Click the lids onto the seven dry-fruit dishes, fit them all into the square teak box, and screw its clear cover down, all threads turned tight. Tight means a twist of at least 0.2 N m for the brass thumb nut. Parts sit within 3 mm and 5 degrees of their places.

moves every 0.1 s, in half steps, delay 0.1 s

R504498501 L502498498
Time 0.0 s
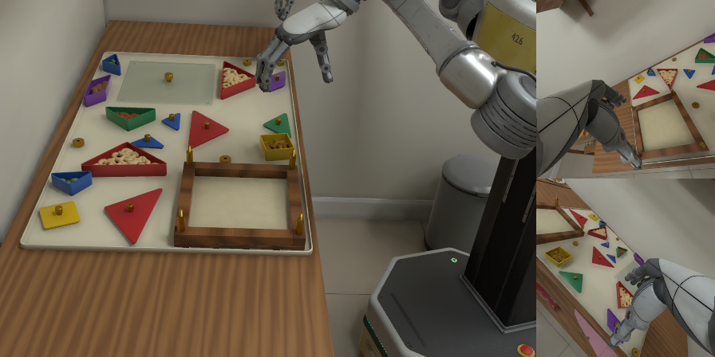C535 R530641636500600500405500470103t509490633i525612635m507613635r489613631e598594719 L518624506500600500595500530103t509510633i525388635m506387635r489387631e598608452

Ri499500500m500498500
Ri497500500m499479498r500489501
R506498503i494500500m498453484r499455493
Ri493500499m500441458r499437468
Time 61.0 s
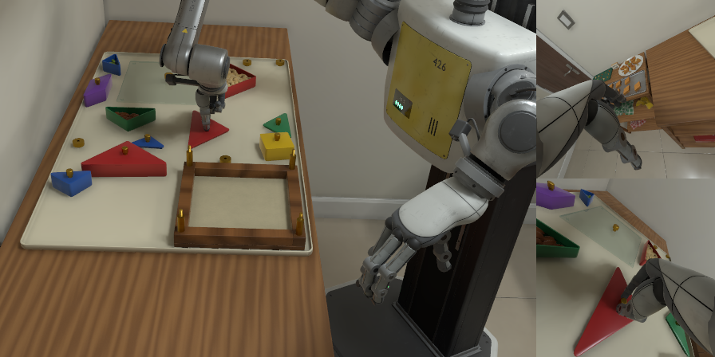C535 R473695584500600500501500600002t516537634i517563636m507547580r489544571e482595625 L554644403500600500590500544103t509510633i525388635m506387635r489387631e666584415

R502484502t501514495i502487495m500500497r500500497
R502482502t501514496m500500497r500500497
R502486502t501513496m500500497r500500497
Rt501513496m500500497r500500497
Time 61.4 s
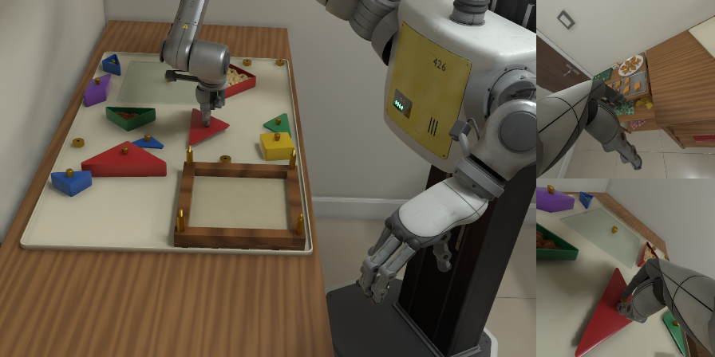C535 R473692584500600500501500600001t517538634i517563635m507547576r489544567e483594626 L554644403500600500590500544103t509510633i525388635m506387635r489387631e666584415

R500498500t501514496m500500497r500501497
Rt501514496m500500497r500501497
Rt501514496m500500497r500501497
Rt500514495m500500497
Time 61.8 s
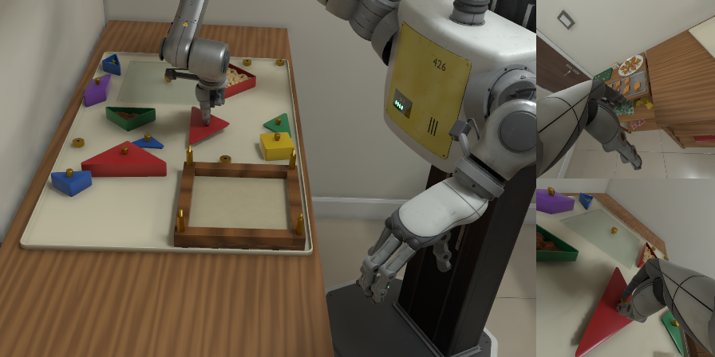C535 R473691584500600500501500600001t516538634i517562635m507548572r489545563e483594626 L554644403500600500590500544103t509510633i525388635m506387635r489387631e666584415

R501488504t500514495m500500497r500501498
R501472506t500514495m500501497
R506458515t500513495r500501499
R509450532t500513496
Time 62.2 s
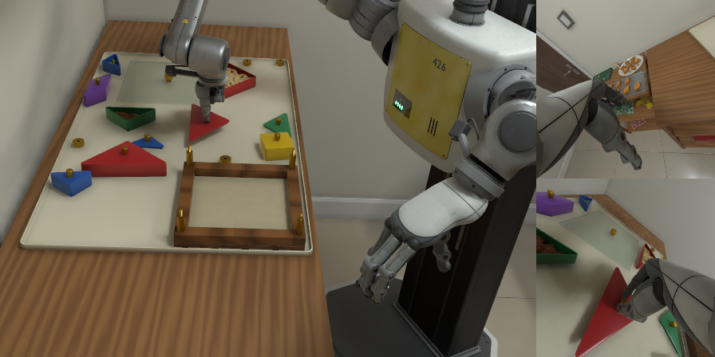C535 R473688584500600500501500600001t517538634i517563635m507548568r489546561e484592627 L554644403500600500590500544103t509510633i525388635m506387635r489387631e666584415

R514450553500502502500t500513496
R517460570t500514496
R521472582502502500500t500514496e553490574
R522482591502502500500t500514496e560498579
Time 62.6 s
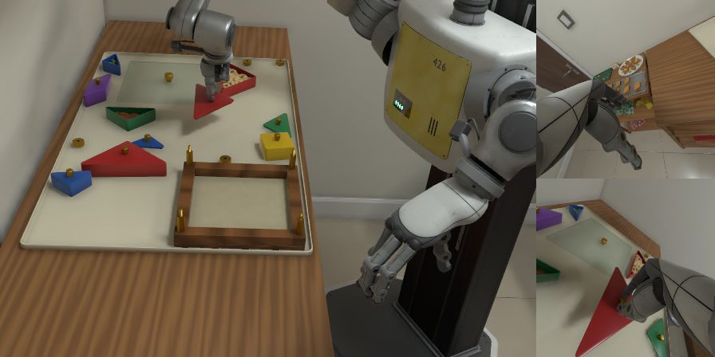C535 R475678595499600499502501600001t516538634i517563635m507549567r489546560e492588641 L554644403500600500590500544103t509510633i525388635m506387635r489387631e666584415

R523488595t500514495e568508582
R524494599502502502500t500514495
R526498602t500514495
R524500601502502500500t500513495
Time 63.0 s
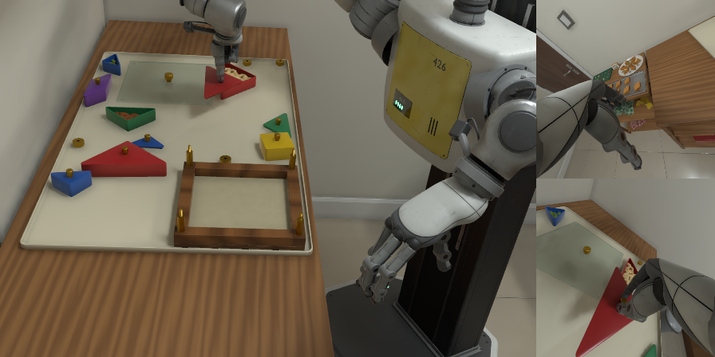C535 R480676615498600500503500600001t517538634i517563635m507549567r489546560e508590660 L554644403500600500590500544103t509510633i525388635m506387635r489387631e666584415

R523502597502502500500t500513496
R522504591t500513496
R521508582504502503500t500514496
R518512574504504503500t500514496
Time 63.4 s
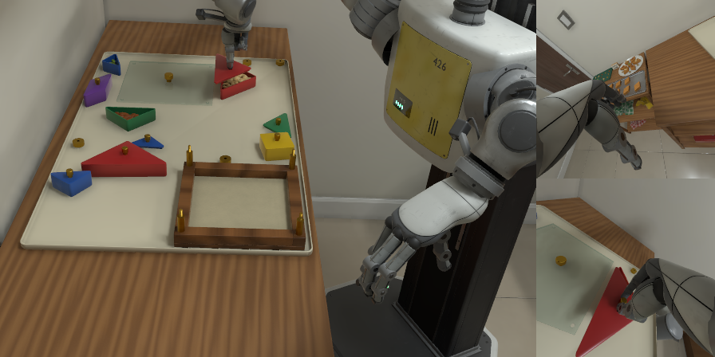C535 R485676636498600500504500600001t516538634i517563635m507549567r489546560e529598676 L554644404500600500590500544103t509510633i525388635m506387635r489387631e666584414

R515516557t500514495
R508518536t500514495
R503514517t500514495
R503506505t500513496
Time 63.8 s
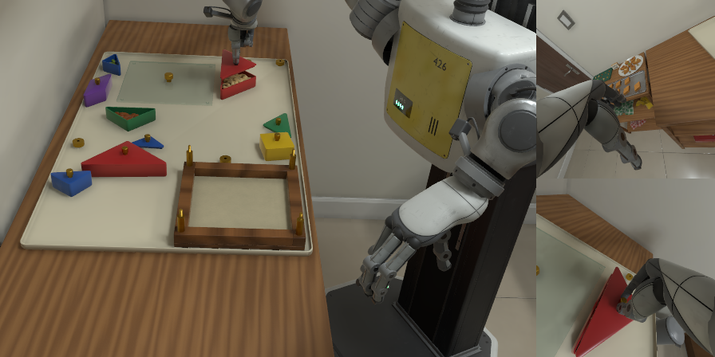C535 R487680649497600501506499600001t517538634i517563635m507549567r489546560e541602682 L554644404500600500590500544103t509510633i525388635m506387635r489387631e666584414

Rt500513496
Rt500513496
R502498500t500514495
Rt499514495
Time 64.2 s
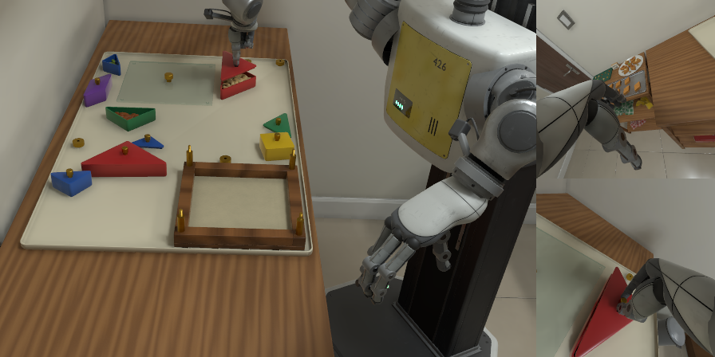C535 R488681649497600501506499600001t516538634i517563635m507549567r489546560e541602682 L554644403500600500590500544103t509510633i525388635m506387635r489387631e666584414

Rt499514495
R500498498t499513496
Rt499513496
Rt499514496
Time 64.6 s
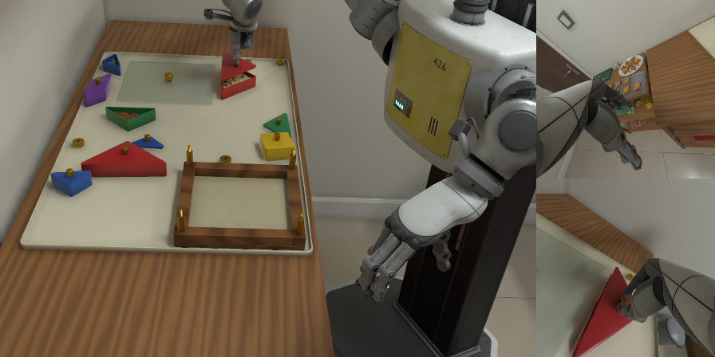C535 R487681649497600501506499600001t517538634i517563635m507549567r489546560e541602682 L554644403500600500590500544103t509510633i525388635m506387635r489387631e666584414

Rt499514495
Rt499514495
R502500500t499514495
R504504499t499514495
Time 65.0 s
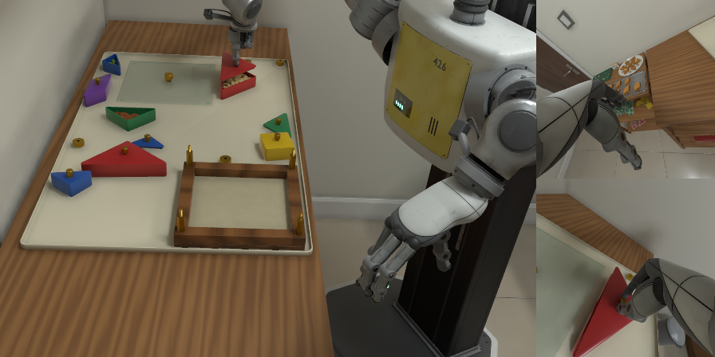C535 R487681649497600501506499600001t517538634i517563635m507549567r489546560e541601682 L554644403500600500590500544103t509510633i525388635m506387635r489387631e666584414

R504510499t499514496
R504512499498502502500t499514496
R502512498t499514496
R504514501t499514495
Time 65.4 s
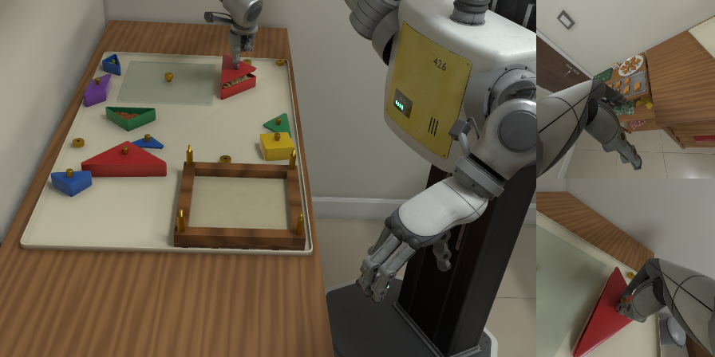C535 R488683649497600501506499600001t516538634i517563635m507549567r489546560e540601682 L554644403500600500590500544103t509510633i525388635m506387635r489387631e666584414

R502516500t499514495
R502518500t499514495
R502518500t499514495
R502518500t499514495
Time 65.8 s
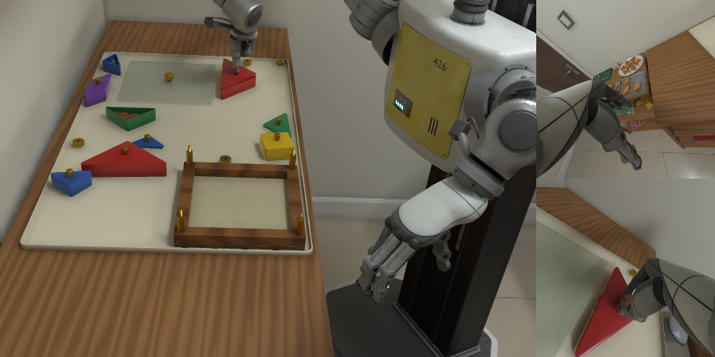C535 R488687649497600501507500600001t517538634i517563635m507549567r489546560e538601681 L554644403500600500590500544103t509510633i525388635m506387635r489387631e666584414

R502520500t499513496
R502528500t501513496
R502534502t501513496
R502534502t501512496
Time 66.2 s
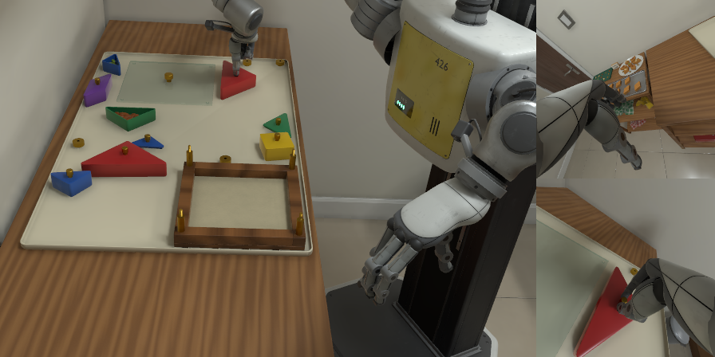C535 R488689649496600501507499600001t517539634i517563635m507549567r489546560e536600680 L554644403500600500590500544103t509510633i525388635m506387635r489387631e666584414

R502532502t501512496
R502524502t501512496
R502514502t501512496
R502502502t501512496
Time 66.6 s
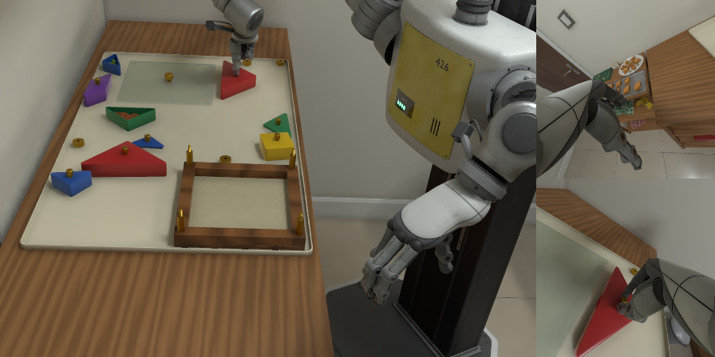C535 R488689649495600501507499600001t517539633i517564635m507549567r489546560e536600680 L554644403500600500590500544103t509510633i525388635m506387635r489387631e666584414

R502492502t501513496
R502484502t501513496
R504478501t501513496
R504484499t501513496
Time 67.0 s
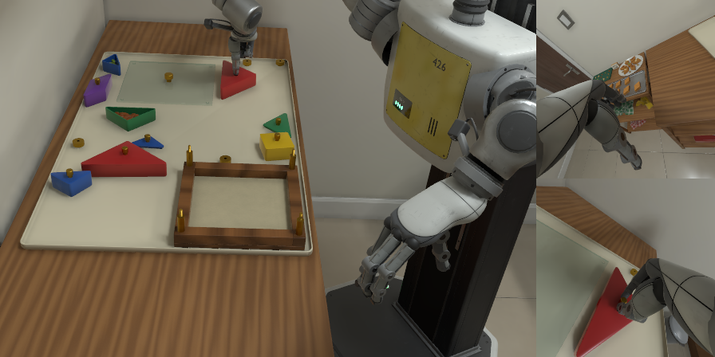C535 R488687649497600501507500600001t517538634i517563635m507549567r489546560e538600681 L554644403500600500590500544103t509510633i525388635m506387635r489387631e666584414

Rt501513496
Rt501513496
Rt501513496
Rt501513496
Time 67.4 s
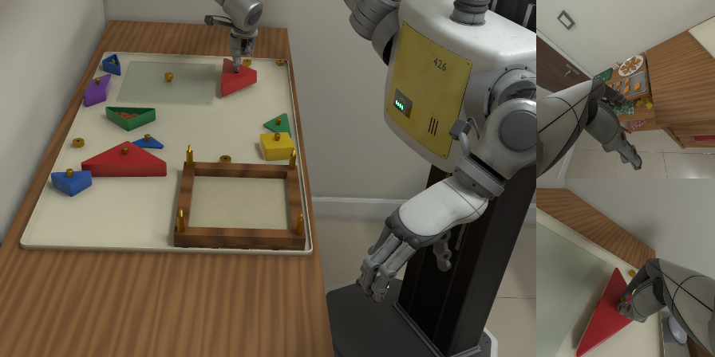C535 R488686649497600500507500600001t517538634i517563635m507549567r489546560e539600681 L554644403500600500590500544103t509510633i525388635m506387635r489387631e666584414

Rt501513496
Rt501513496
Rt501513496
Rt501513496
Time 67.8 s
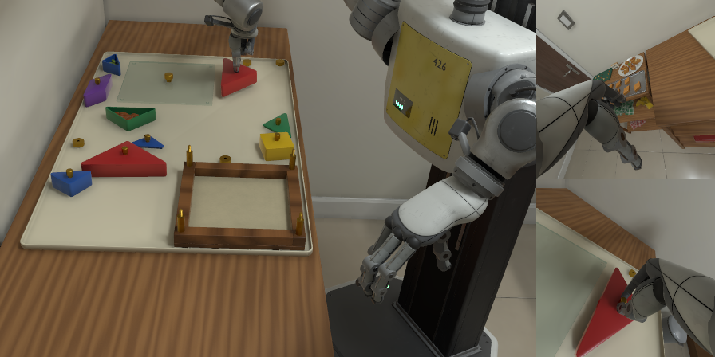C535 R488686649497600500507500600001t517539634i517563635m507549567r489546560e539600681 L554644404500600500590500544103t509510633i525388635m506387635r489387631e666584414

R502500500t501513496
R502506500t501513496
R502510500t501513496
R502510500t501513496i502487496
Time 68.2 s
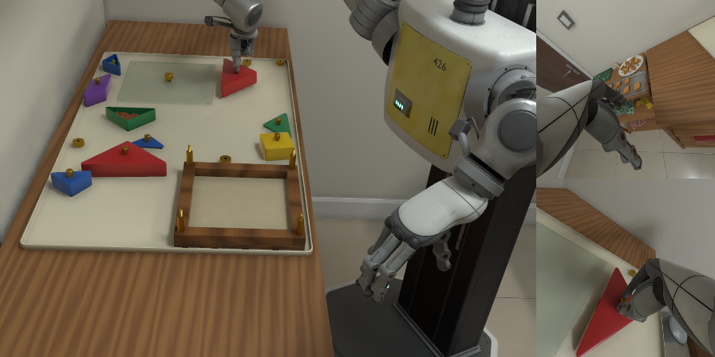C535 R488687649497600500507500600001t517539634i517563635m507549567r489546560e538600681 L554644404500600500590500544103t509510633i525388635m506387635r489387631e666584414

R502506500t500506498i501494498
Rt500499500i500500499
R502496500i500501500
R502494500t500499500
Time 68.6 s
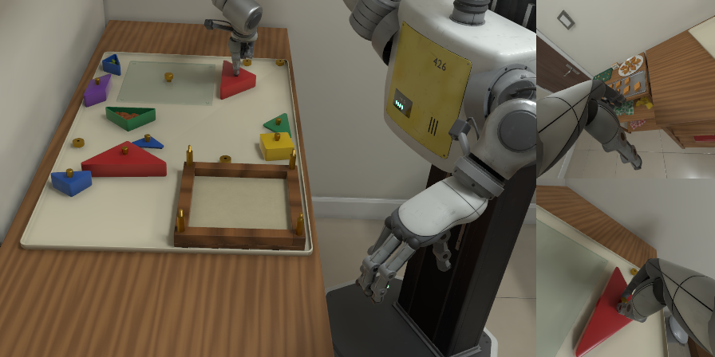C535 R488688649497600500507500600002t516538634i517564635m507549567r489546560e537600680 L554644403500600500590500544103t509510633i525388635m506387635r489387631e666584414

R502494500i500501500
R502494500t500499500i500501500
Rt499494500i499505500m500500501r500500501
Rt498491500i499508500m500499505r500498505
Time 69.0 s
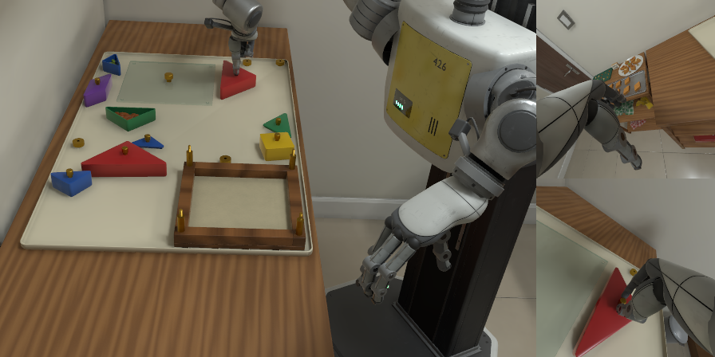C535 R488687649497600500507500600004t516536634i517566635m507549567r489546560e538600681 L554644403500600500590500544103t509510633i525388635m506387635r489387631e666584414

Rr500499506
Rm500499508r500499506
Rm500500505r500499506
R502488500m500501504
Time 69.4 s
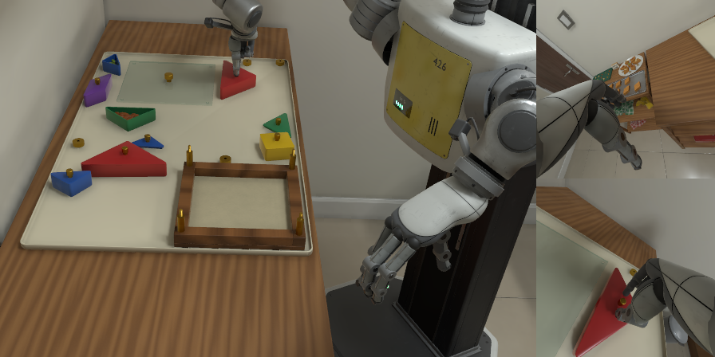C535 R488687649497600500507500600016t515528634i516574635m507547573r489545566e538600681 L554644403500600500590500544103t509510633i525388635m506387635r489387631e666584414

R502472500m500500502r500499503
R508464491500502500500m500500502
R513464480500506500500m500499504r500500501
R523472457500512500500
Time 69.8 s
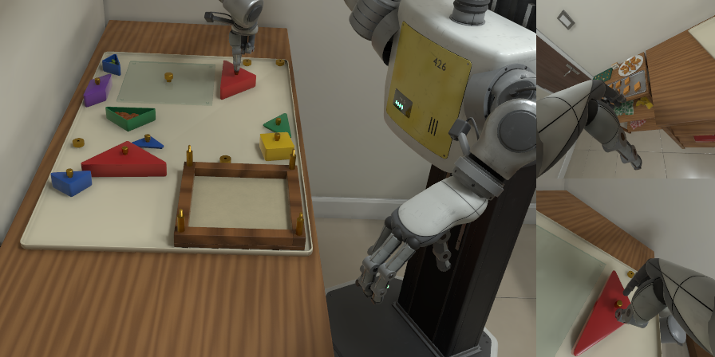C535 R488682648497600500507500600017t515527634i516574635m507547577r489543571e540600681 L554644404500600500590500544103t509510633i525388635m506387635r489387631e666584414

R535480435500520498500t501505499i501496499m500500501r500500499
R544486418498524498500t500502500i500499500m500500501r500500501
R547492410498526498500t500502500i500499500r500500501
R549496409498528498500t500506499i500495499m500500499r500500499
